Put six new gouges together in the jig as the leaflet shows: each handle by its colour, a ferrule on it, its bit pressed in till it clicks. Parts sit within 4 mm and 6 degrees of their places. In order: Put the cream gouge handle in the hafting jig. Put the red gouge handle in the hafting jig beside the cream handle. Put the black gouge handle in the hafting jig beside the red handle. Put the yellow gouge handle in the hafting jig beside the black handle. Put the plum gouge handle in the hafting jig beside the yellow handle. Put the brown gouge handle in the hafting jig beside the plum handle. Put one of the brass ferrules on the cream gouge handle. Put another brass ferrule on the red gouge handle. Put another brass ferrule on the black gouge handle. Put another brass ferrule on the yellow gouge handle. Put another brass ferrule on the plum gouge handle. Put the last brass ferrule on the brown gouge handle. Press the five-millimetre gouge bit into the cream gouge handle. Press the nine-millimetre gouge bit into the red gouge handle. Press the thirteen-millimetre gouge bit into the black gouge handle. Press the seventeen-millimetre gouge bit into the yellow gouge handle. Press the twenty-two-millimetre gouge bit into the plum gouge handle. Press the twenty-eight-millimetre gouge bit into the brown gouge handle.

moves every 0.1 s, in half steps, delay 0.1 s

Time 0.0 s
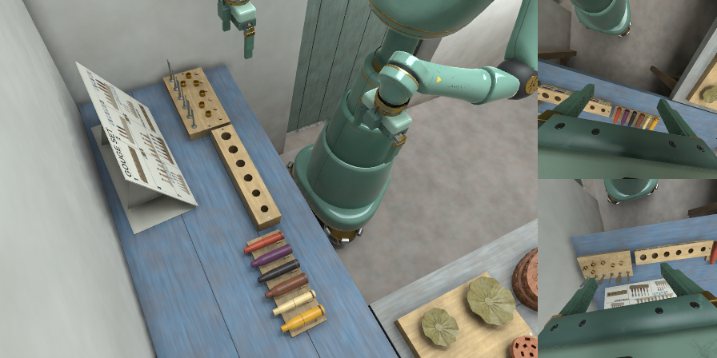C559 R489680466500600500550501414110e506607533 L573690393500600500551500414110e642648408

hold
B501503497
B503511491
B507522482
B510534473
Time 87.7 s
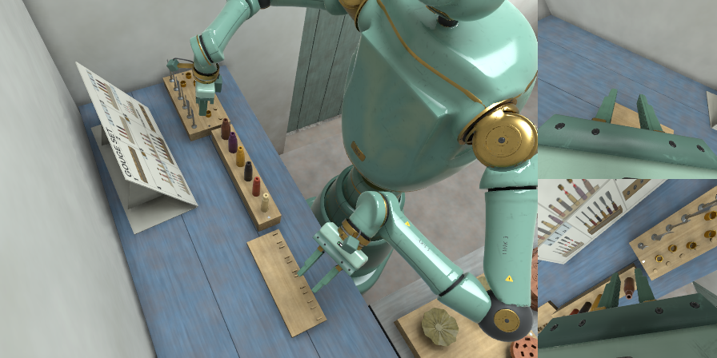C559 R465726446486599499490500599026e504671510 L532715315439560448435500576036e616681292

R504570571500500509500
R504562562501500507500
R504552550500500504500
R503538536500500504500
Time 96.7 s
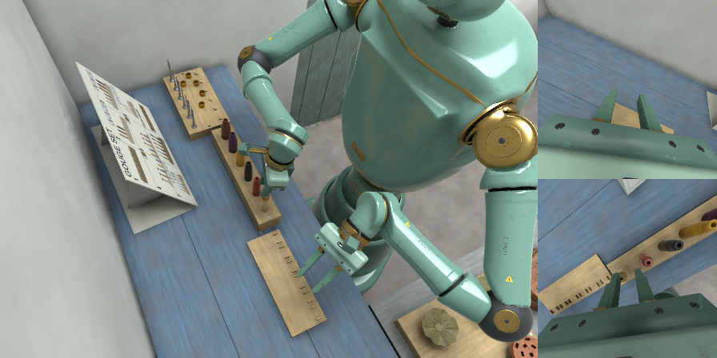C559 R508729385479598497490501599026e501686453 L532715314439560448435499576036e616681292

R451496594e491494598
R449502598e499498603
R449504598e506494602
R449504598e514488602
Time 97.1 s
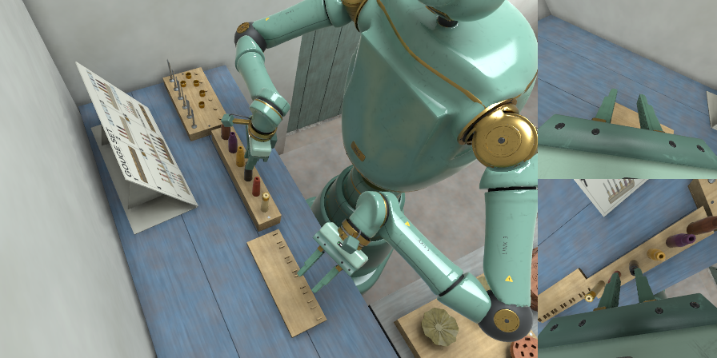C559 R497727404479598497490501599026e499684474 L532715315439560448435500576036e616681292

R449504598e519484600
R448504597e522480595
R448504597e527476591
R448502597
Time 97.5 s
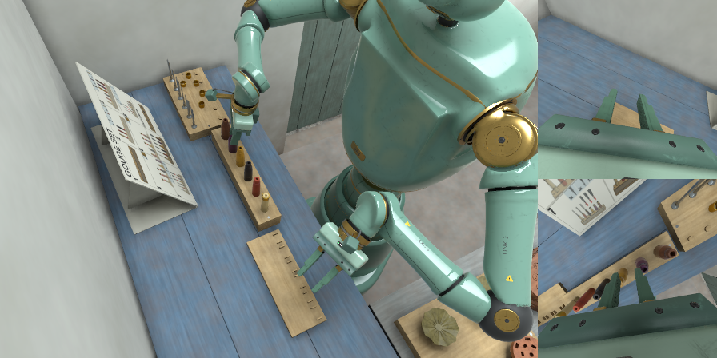C559 R486728425480598497490501599026e502681496 L532715315439560448435500576036e616681292

R449502598
R450506596
R451512594
R453526591
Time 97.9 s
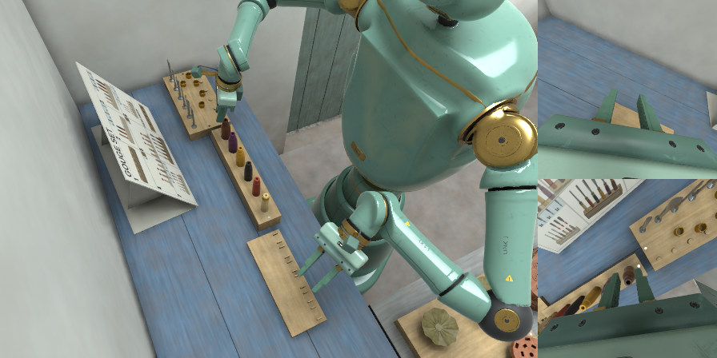C559 R475729446480598497490501599026e509674514 L532715315439560448435500576036e616681292

R453538588
R455550585
R459556580
R464554572
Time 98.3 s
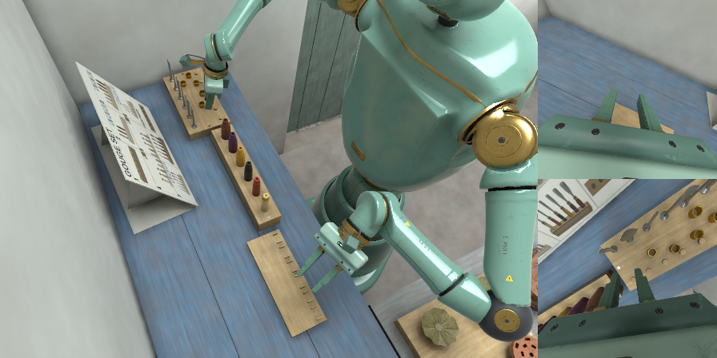C559 R465738464480598498490500599026e515668523 L532715315439560448435500576036e616681292

R469544558
R478530543
R488518525
R494508510
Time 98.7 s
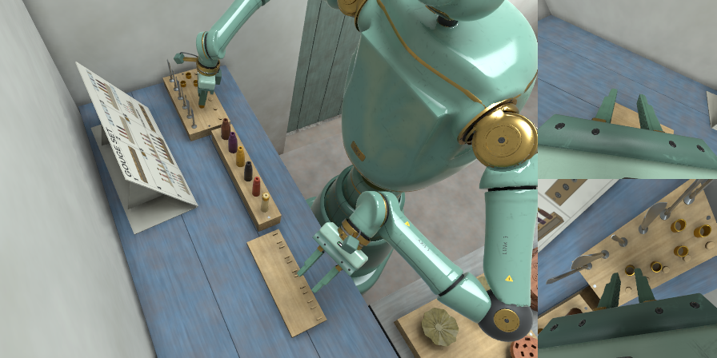C559 R459747476480598497490500599026e517668526 L532715315439560448435500576036e616681292

hold
R500500500
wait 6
R501500498
hold
hold
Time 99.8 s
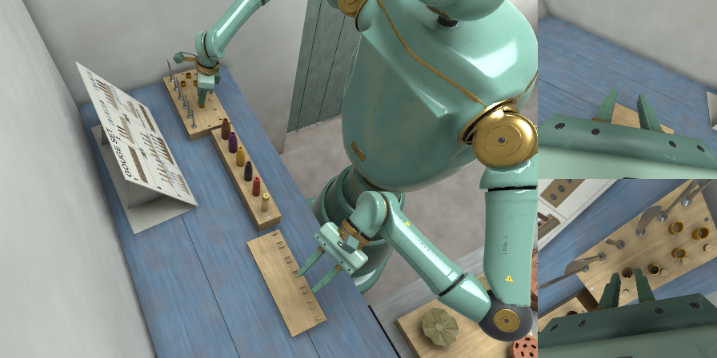C559 R459747476480598498490500599026e518668526 L532715315439560448435500576036e616681292

hold
R501514498
R502528497
R501532498
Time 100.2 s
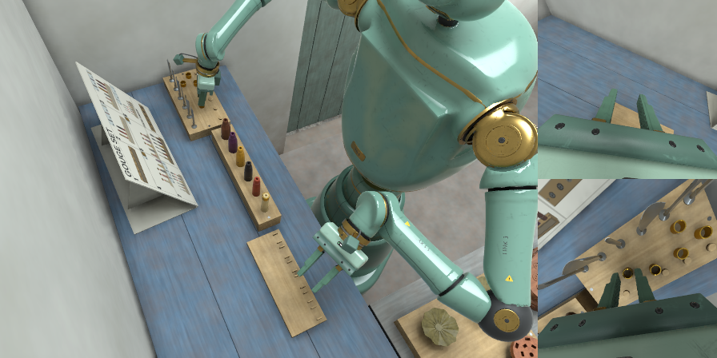C559 R459749476480598497490500599026e518669525 L532715315439560448435500576036e616681292

R500526500
R500514500
hold
hold
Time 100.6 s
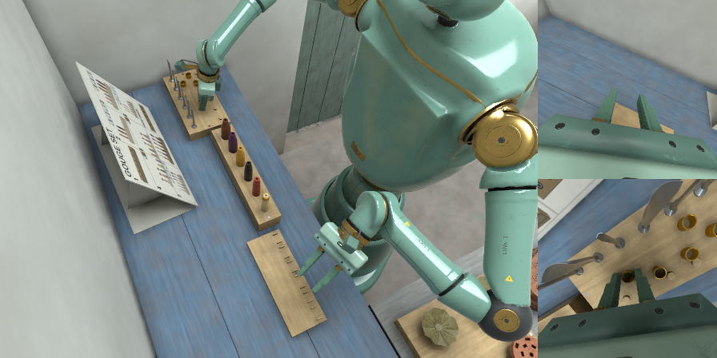C559 R459754476480598497490500599026e517672524 L532715315439560448435500576036e616681292

R500500500502500501474
hold
hold
hold
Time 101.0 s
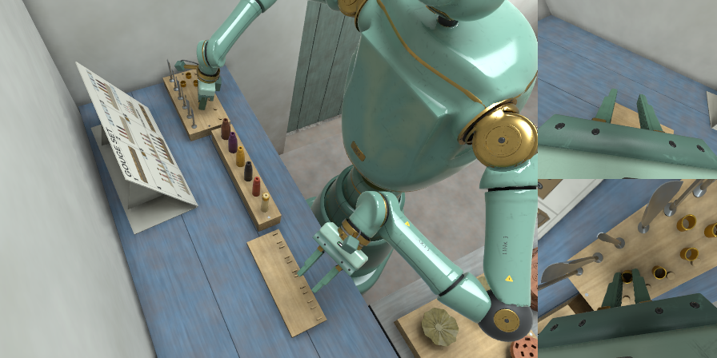C559 R459754476479598498490500599018e517672524 L532715315439560448435500576036e616681292

R500496500
R500482500
R503466495
R514448476
R526434455
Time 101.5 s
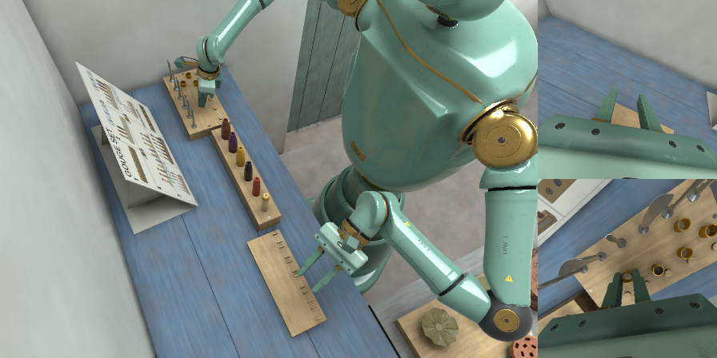C559 R460749475479598498490500599018e517670525 L532715315439560448435500576036e616681292

R535432437
R542438425
R546442418
R547446416
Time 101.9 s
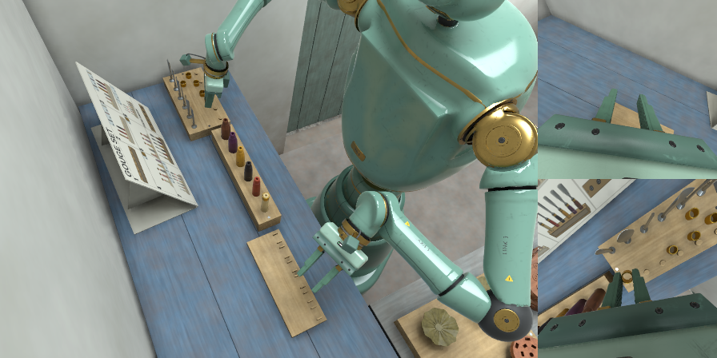C559 R467735461479598498490500599018e515668524 L532715315439560448435500576036e616681292

R549456413
R552468408
R551480405
R553490406
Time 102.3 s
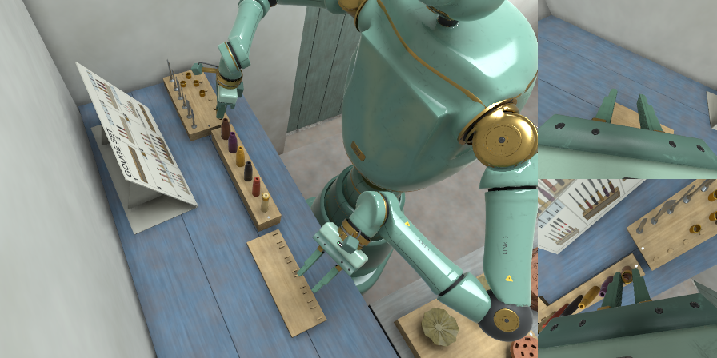C559 R478727442479598498490500599018e509673515 L532715315439560448435500576036e616681292

R555496402
R553500406
R553502406498500499500
R554502404
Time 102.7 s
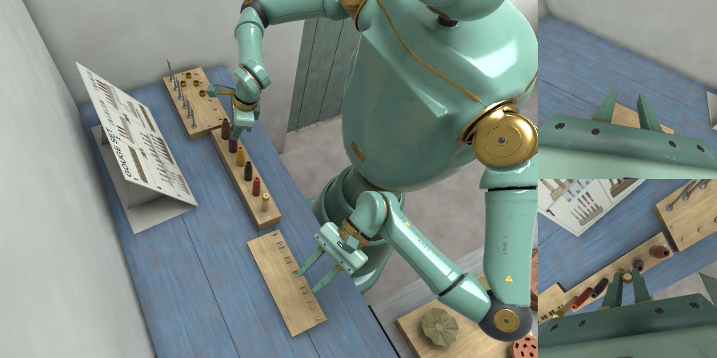C559 R489726422479598498490500599018e502680497 L532715315439560448435500576036e616681292

R556502405
R552502408e491516398
R547502416e498514407
R540500429e501508420
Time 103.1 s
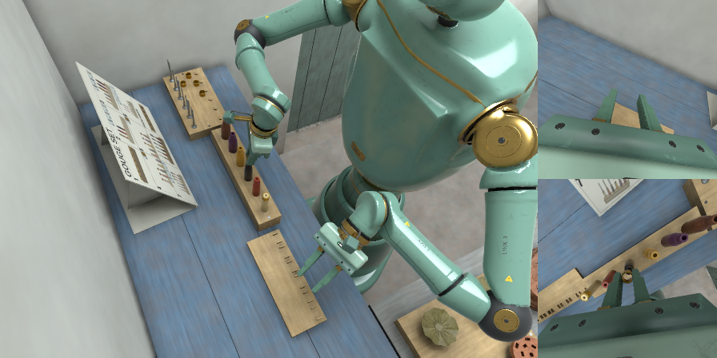C559 R500727402479598498490500599018e498684476 L532715315439560448435500576036e616681292

R530500450e504504445
R519500470e504502465
R510500487e502502485
Re501500494
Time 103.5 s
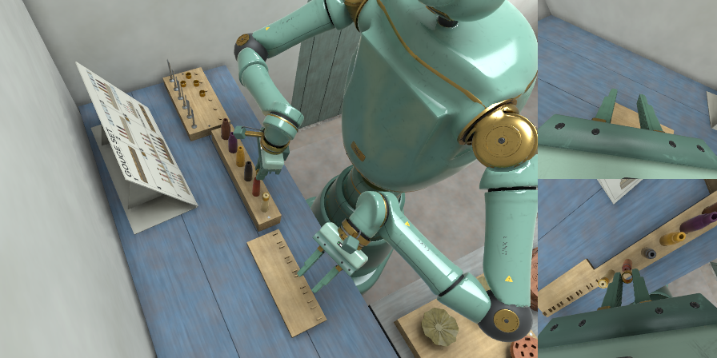C559 R506727392479598498490500599018e499685463 L532715315439560448435500576036e616681292

hold
R500498500
hold
R500500500
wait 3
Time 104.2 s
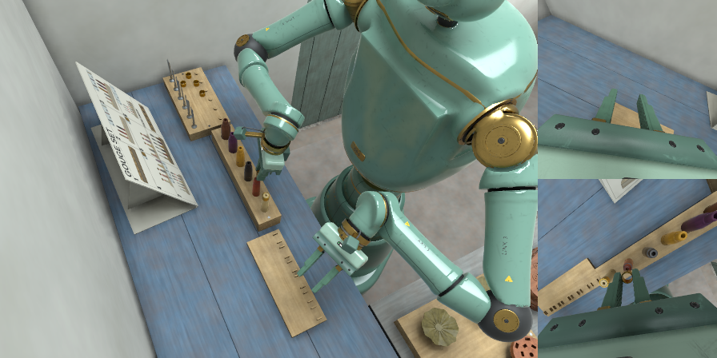C559 R506727392479598497490500599018e499685462 L532715315439560448435500576036e616682292

R496506500
R491512500
R491514500
R493512501
hold
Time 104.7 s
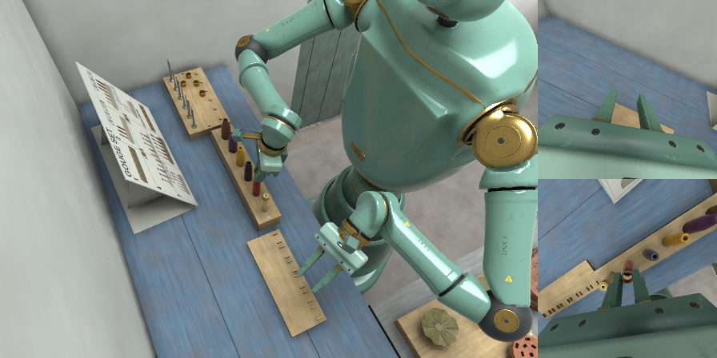C559 R505729392479598498490500599018e500686463 L532715315439560448435500576036e616682292

R500502500
hold
hold
R500504500
R500508500
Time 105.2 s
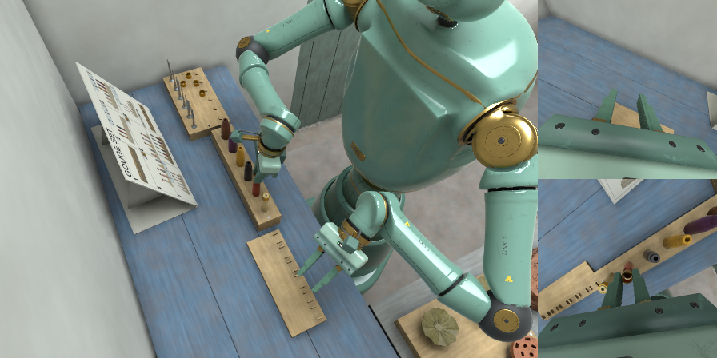C559 R504730392479598498490500599018e500687463 L532715315439560448435500576036e616682292

R500510500
R500510500
R500514500
R502516501
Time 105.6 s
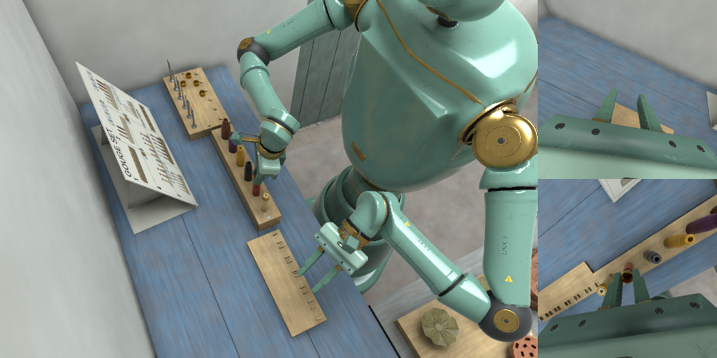C559 R504732392479598498490500599018e501688463 L532715315439560448435500576036e616682292

R502512501
R500508500
hold
hold
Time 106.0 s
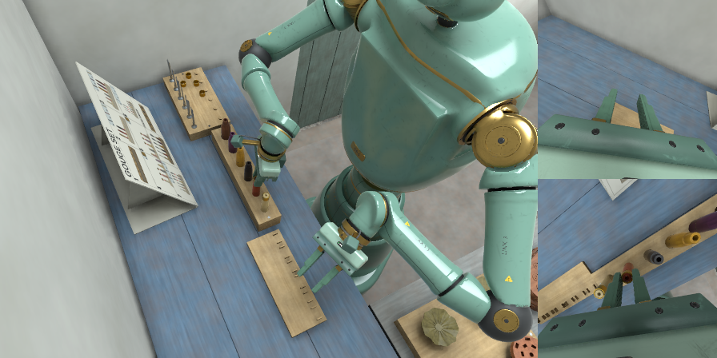C559 R504735392479598498490500599018e502690464 L532715315439560448435500576036e616682292

R500502500
hold
hold
R500502500500500500515
R500502500500500500508
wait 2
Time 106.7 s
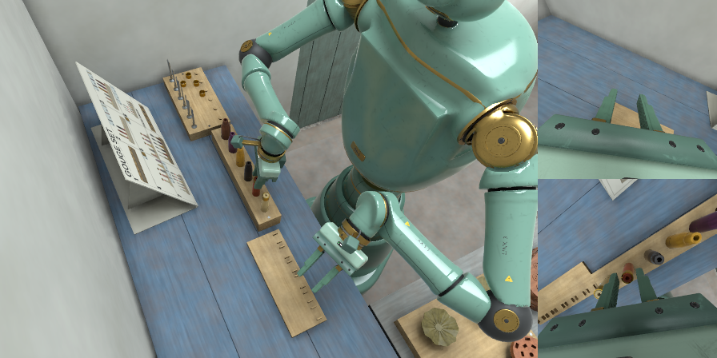C559 R504735392479598498490500599026e502690464 L532715315439560448435500576036e616682292

R500490500
R499476502
R491466520
R477462549e484476548
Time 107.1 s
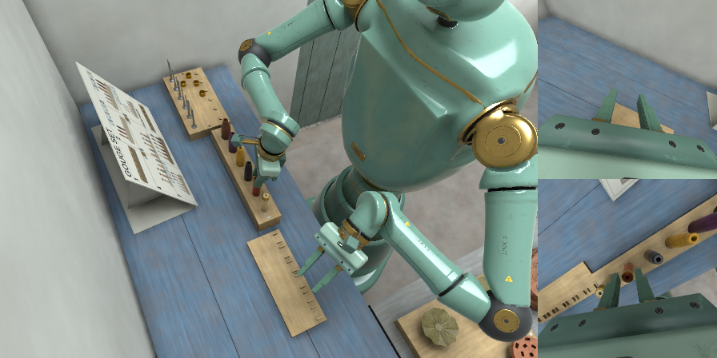C559 R504733392479598498490500599026e501688464 L532715315439560448435500576036e616682292

R464470576e491480577
R458486591e501486595
R455500596e509488602
R455504596e516486601
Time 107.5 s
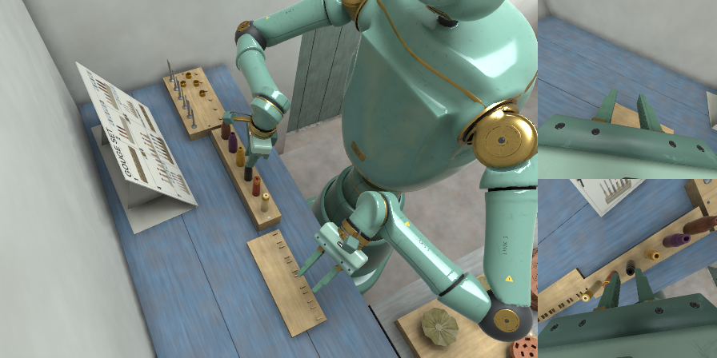C559 R498727406479598497490501599026e499684478 L532714315439560448435500576036e616681292

R455502596e523482598
R456502594
R455504596
R455502596
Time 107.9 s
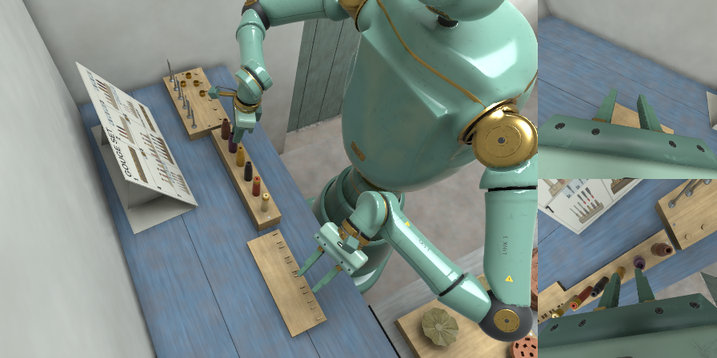C559 R488728426479598497490501599026e504681500 L532714315439560448435500576036e616681292

R455504596
R456506594
R456514594
R455524592
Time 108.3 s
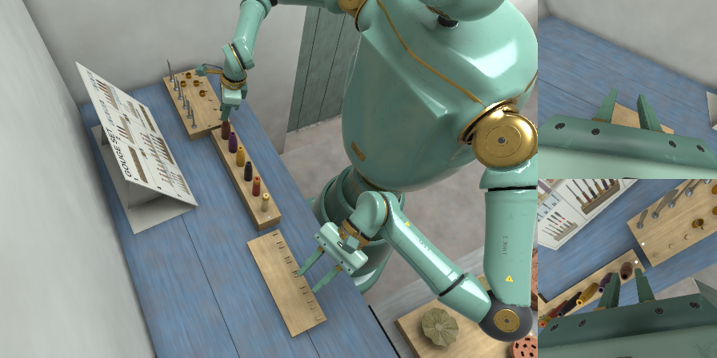C559 R478729447480598498490500599026e511672517 L532715315439560448435500576036e616681292

R457534588
R459540589
R460542588
R460544588
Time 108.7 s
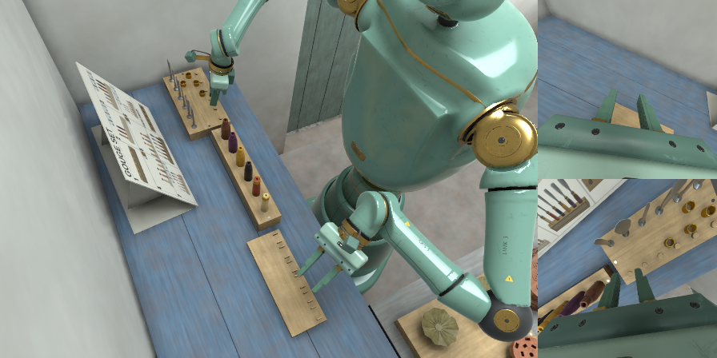C559 R469735466480598498490500599026e517664527 L532715315439560448435500576036e616681292

R462540580
R467534571
R476526555
R485518535
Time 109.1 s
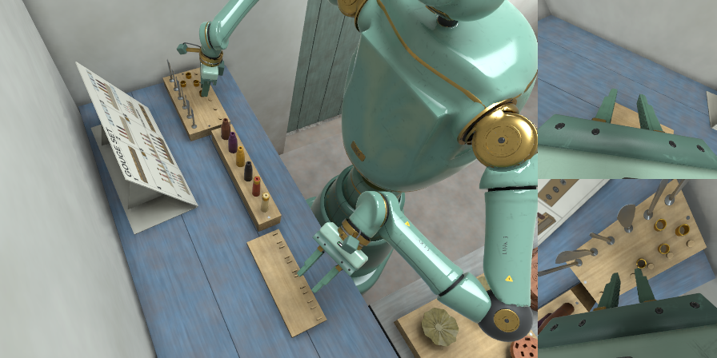C559 R461744483480598498490500599026e520662530 L532715315439560448435500576036e616681292

R492510518
hold
R499500502
hold
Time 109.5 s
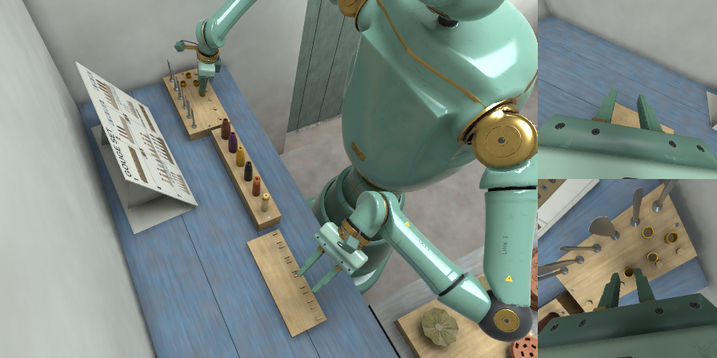C559 R459747488480598498490500599026e521662530 L532715315439560448435500576036e616681292

hold
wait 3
R502514501
R501528503
R501532503
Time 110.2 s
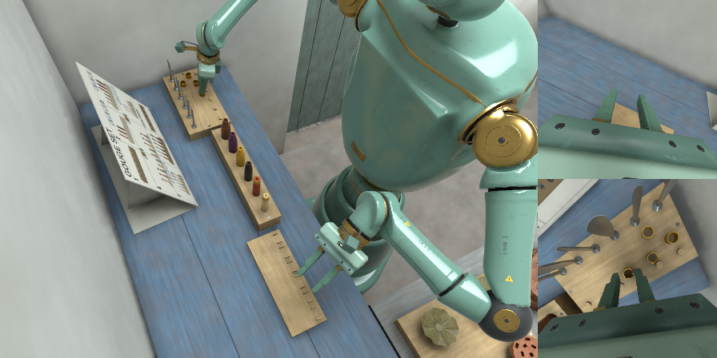C559 R459749488480598498490500599026e520662530 L532715315439560448435500576036e616681292

R500526500
R501514498
hold
hold
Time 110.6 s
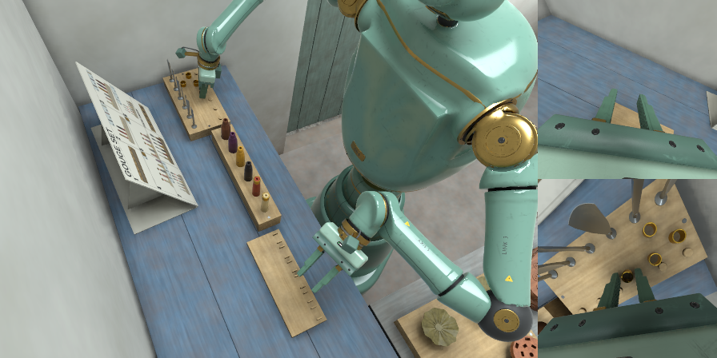C559 R459753488480598498490500599026e520665529 L532715315439560448435500576036e616681292

hold
R500500500500500500474
hold
hold
hold
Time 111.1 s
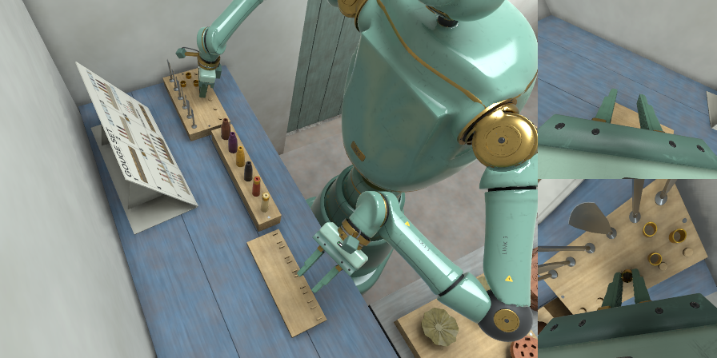C559 R459753488480598498490500599018e520665529 L532715315439560448435500576036e616681292

R500492500
R500476500
R507458488
R518446464
R532444440
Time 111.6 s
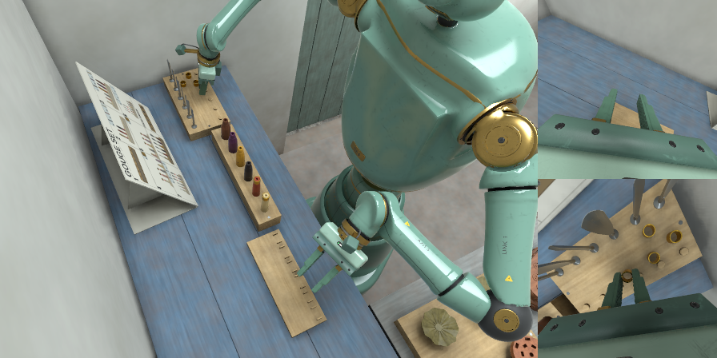C559 R459748487479598498490500599018e520663530 L532715315439560448435500576036e616681292

R539450423
R541456415
R542458413
R545458413
